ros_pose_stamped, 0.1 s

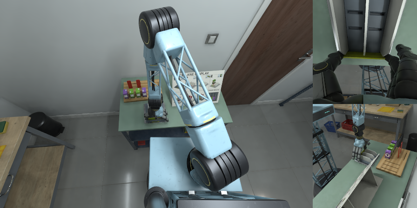R 450 212 48, 0 -1 -100, 9 -100 1, 113, tips 0 -71 176, 30 95 176, 0 65 177, -30 95 176. Base. Camera 5 203 1070, 49 0 -87, 1 -100 0
pose: {position: {x: 0.4504, y: 0.2118, z: 0.0482}, orientation: {x: 0.999, y: 0.045, z: 0.000, w: 0.006}}
gripper: {position: 0.1128}
thumb: {thumb_x: 0.0000, thumb_y: -0.0713, thumb_z: 0.1757}
index: {index_x: 0.0303, index_y: 0.0950, index_z: 0.1763}
middle: {middle_x: 0.0000, middle_y: 0.0648, middle_z: 0.1775}
ring: {ring_x: -0.0303, ring_y: 0.0951, ring_z: 0.1764}
base: {forward: 0.0000, left: 0.0000, turn_left: 0.000}

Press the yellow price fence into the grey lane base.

pose: {position: {x: 0.4504, y: 0.2120, z: 0.0426}, orientation: {x: 0.999, y: 0.044, z: -0.001, w: 0.007}}
gripper: {position: 0.1068}
index: {index_x: 0.0303, index_y: 0.0947, index_z: 0.1765}
middle: {middle_x: 0.0000, middle_y: 0.0647, middle_z: 0.1785}
ring: {ring_x: -0.0303, ring_y: 0.0951, ring_z: 0.1765}
